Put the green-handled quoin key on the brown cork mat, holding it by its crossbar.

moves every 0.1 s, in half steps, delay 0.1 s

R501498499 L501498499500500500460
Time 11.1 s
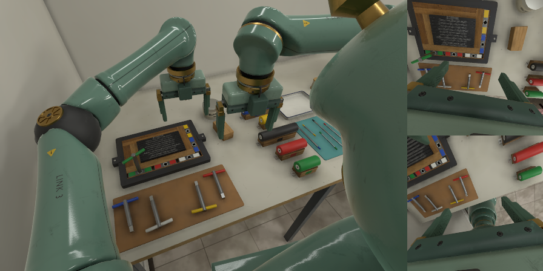C545 R524585342499600499598501520110e596533340 L487597370500600500598500520110e445557312

R506498500 L500500497500502503460
R513498498 L496502496499504510460
R525496500 L490506490497508517461
R541492501 L484508485495510526500
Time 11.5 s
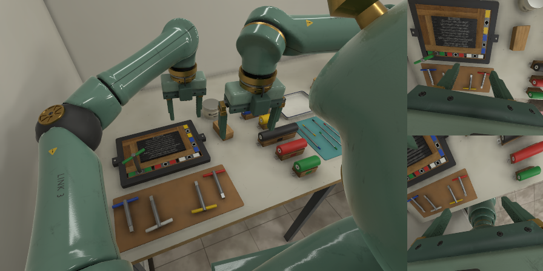C545 R528585342499600499598501520110e599532340 L486598369492600499598509516035e446556313

R552490501 L478512479493514533500
R558490501 L477518475493514535500
R559490499 L474520472493514535500
R558490501 L471522469493516535500
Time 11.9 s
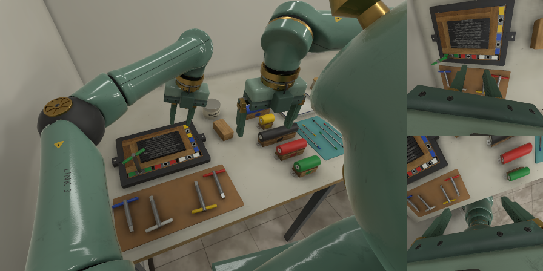C545 R538583342499600499598501520110e611532339 L481601365470595497595531507035e448553313

R558490501 L470522471493516535500
R558490501 L468522472493514535500
R555492501 L468522472492514534500e507484501
R547492501 L470520474492514534500e510482501
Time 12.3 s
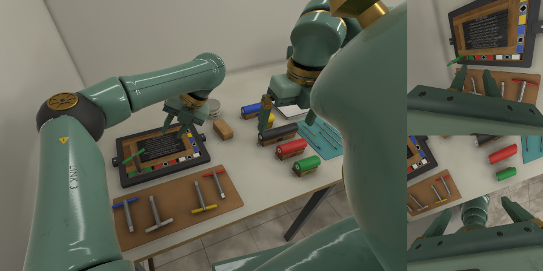C545 R550581342499600499598501520110e622531336 L474606359446584498584554495035e448551313

R538494501 L467520476493516535500e514478503
R528494500 L466520478493516535500e520482505
R520496500 L464520479492514534500e517492505
R511496500 L466516484493514533500e516502507
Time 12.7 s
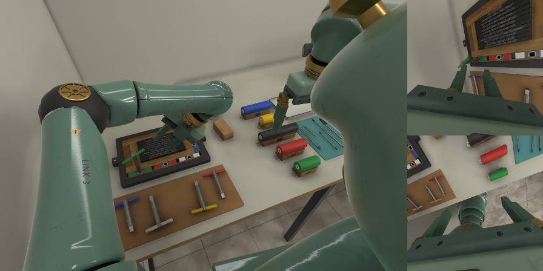C545 R557580342499600499598501521110e628531333 L466611354425566503564575482035e452548314

L469514489495514534500e517506508
L470510493493514535500
L476506496493514535500
L480502497495514531500
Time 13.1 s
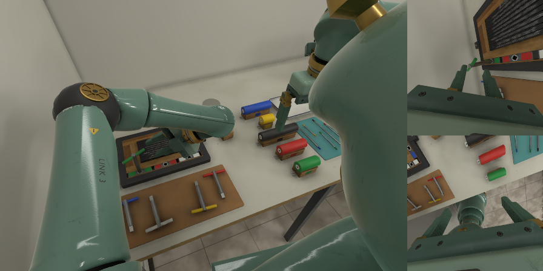C545 R557580342499600499598501520110e629531333 L460614353411545509541587474035e456549316

L486500500496512524500
L490500502496508516500
L494500500497504509500
hold
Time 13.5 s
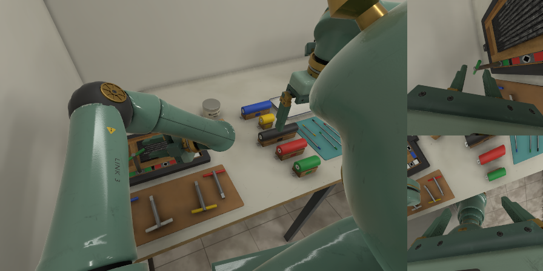C545 R557580342499600499598501520110e629531333 L458614354407535513530591470035e460549317

hold
hold
L499500499500500500490
L489508500
L479516502
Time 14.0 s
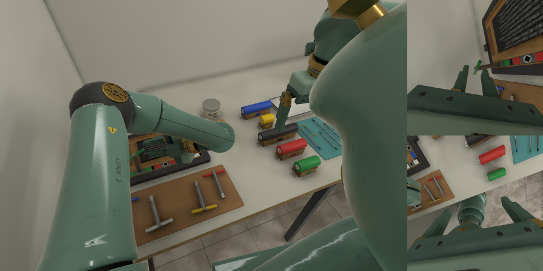C545 R557580342499600499598501520110e629531333 L457615354407535513530591470025e459550317

L472520503
L470518502e474528495
L477514500e476524493
L486508500
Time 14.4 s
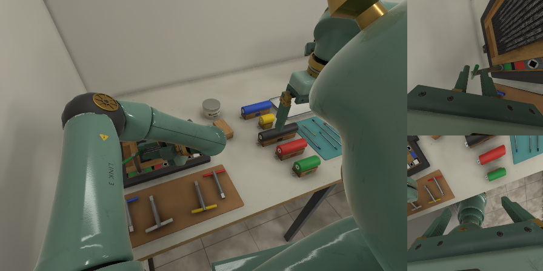C545 R557580342499600499598501520110e629531333 L451619354407535513530591470025e454555316

hold
L497500500
hold
hold
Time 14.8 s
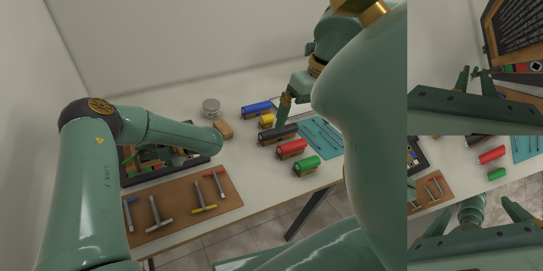C545 R557580342499600499598501520110e629531333 L451619355407535513530591470025e453556316

L501498499500500500474
hold
hold
hold
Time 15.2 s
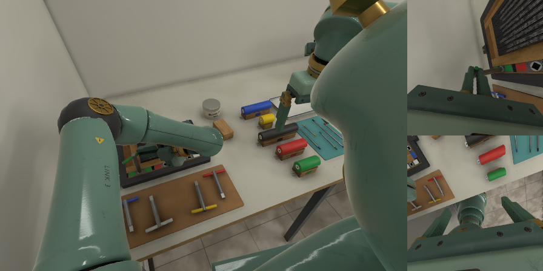C545 R557580342499600499598501520110e629531333 L451619355407535513530590470008e453556316

hold
L499488499
L499476499
L500462500
L503456497
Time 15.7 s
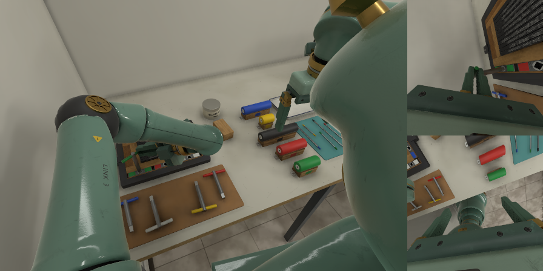C545 R557580342499600499598501520110e629531333 L451616355408536513531590470008e453552315

L511460491496500499500
L521470487490502493500e511460497
L532484481483506489500
L538496475476510485500
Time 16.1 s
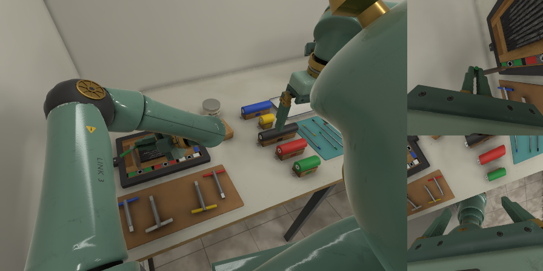C545 R557580342499600499598501520110e629531333 L455609352410541513534587463008e454544314

L539504474471510481500
L541508475470510479500
L541514475470510479500e496500499
L541516475470510479500
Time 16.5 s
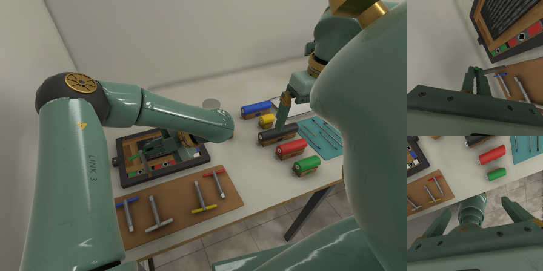C545 R557580342499600499598501520110e629531333 L462610347416554510540573445008e452544314

L538516475473510479500
L535518475471510481500
L535522475470510479500
L536524477470510479500e500514503
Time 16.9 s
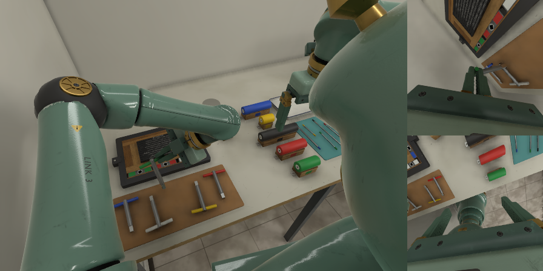C545 R557580342499600499598501520110e629531333 L470614342425567503545554429006e451547314

L535526478470510479500
L532526478473510479500
L528530480471510478500
L521530484470510479500
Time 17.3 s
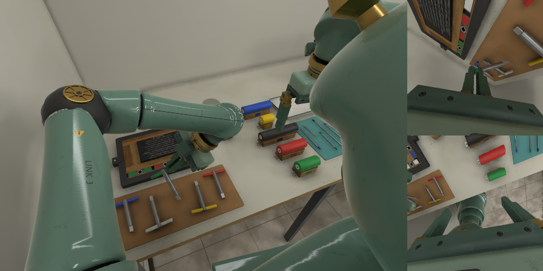C545 R557580342499600499598501520110e629531333 L478621337438578491545526415008e450552314

L514526488470510479500
L508520491473510479500
L506514494477508483500
L503508497481506488500
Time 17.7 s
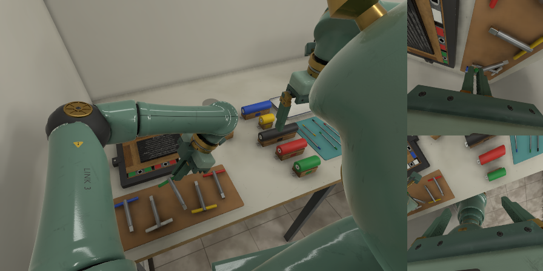C545 R557580342499600499598501520110e629531333 L480625336447582480541504409008e448559314

L501502499490504493500
hold
L500498497
hold
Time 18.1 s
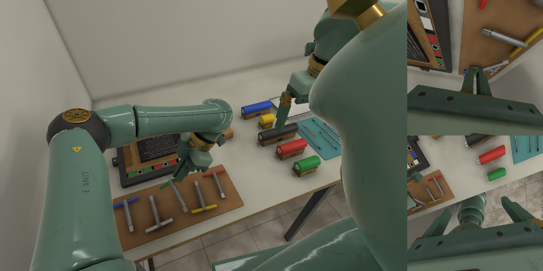C545 R557580342499600499598501520110e629531333 L480626335450583476539497408008e447560313

L501500499499500501500
L500502500496500507500
L500506500493500513500
L497514500492500517500
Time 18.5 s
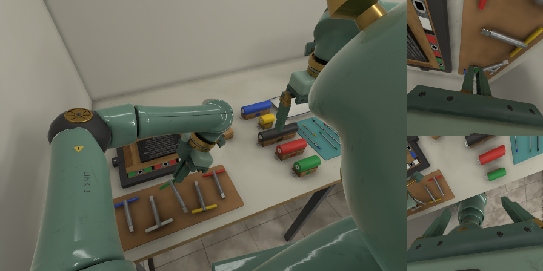C545 R557580342499600499598501520110e629531333 L480627335446580473540496408008e450560315

L497522500493500516500e538502515
L496528501496500510500e527506509
L496532504e517516505
L497534506e507526501
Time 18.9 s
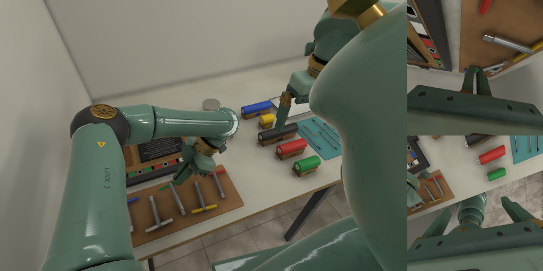C545 R557580342499600499598501520110e629531333 L479632336440574470540496408008e456561317

L497532506
L497526503
L499520501
L499514501
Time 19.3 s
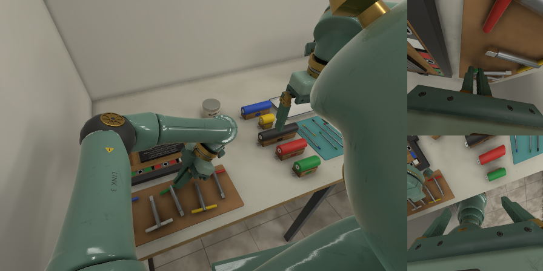C545 R557580342499600499598501520110e629531333 L479638337440574470540496408008e457566317

L500510500
L499506499
hold
hold
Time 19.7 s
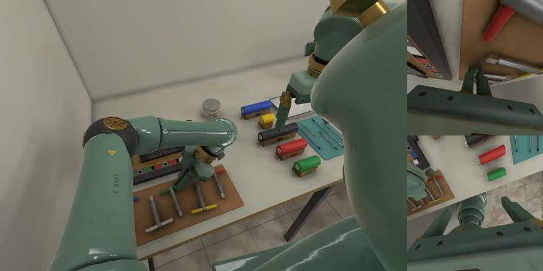C545 R557580342499600499598501520110e629531333 L479640337440574471540496408008e457567317

hold
hold
hold
L501498499
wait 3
L500498500500500500522
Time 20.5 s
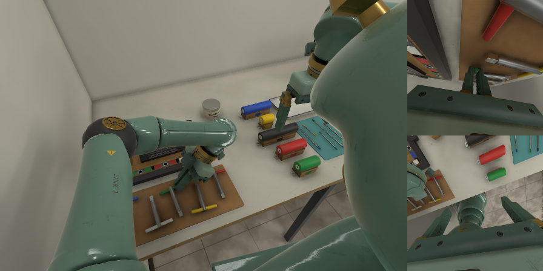C545 R557580342499600499598501520110e629531333 L479640337440574471540496408008e457567317

hold
hold
hold
L501494499
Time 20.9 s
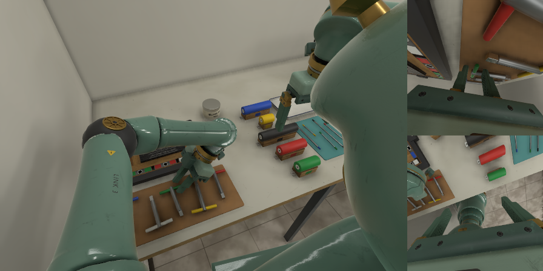C545 R557580342499600499598501520110e629531333 L479640337440574471540496408030e457567317

L503486500
L507468501
L513448504
L516430507
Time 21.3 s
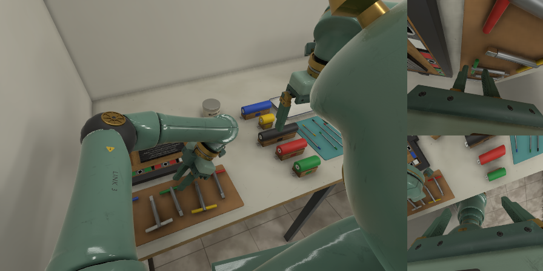C545 R557580342499600499598501520110e629531333 L480633338440574471540496408030e458562317

L517418508
L517420508e514440500
L516434507e511452497
L510458504
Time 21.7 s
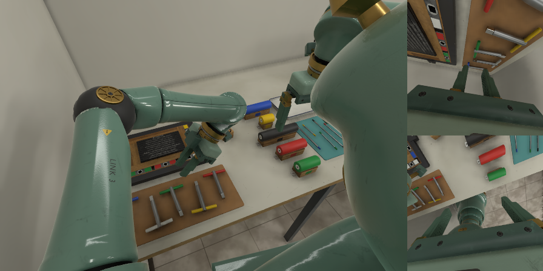C545 R557580342499600499598501520110e629531333 L484617339440575471540496408030e461550317

L504478501
hold
hold
hold
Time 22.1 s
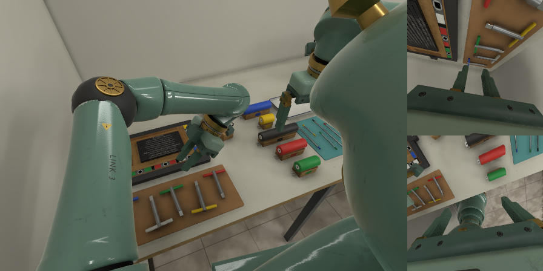C545 R557580342499600499598501520110e629531333 L484615340440574471540496408030e462547317

hold
hold
hold
hold
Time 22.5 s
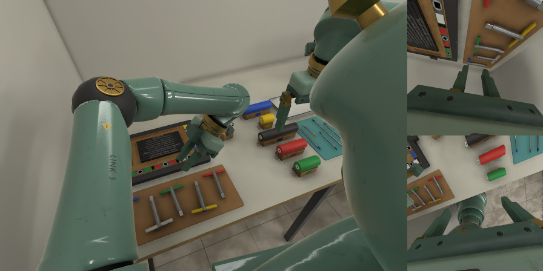C545 R557580342499600499598501520110e629531333 L484615340440574471540496408030e462547317

hold
hold
hold
hold
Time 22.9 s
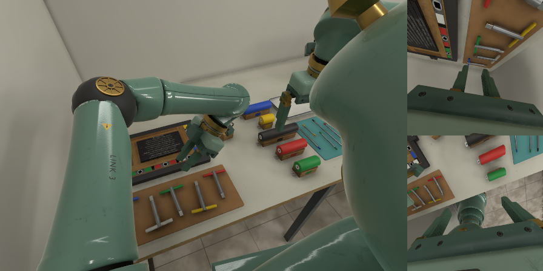C545 R557580342499600499598501520110e629531333 L484615340440574471540496408030e462547317

done
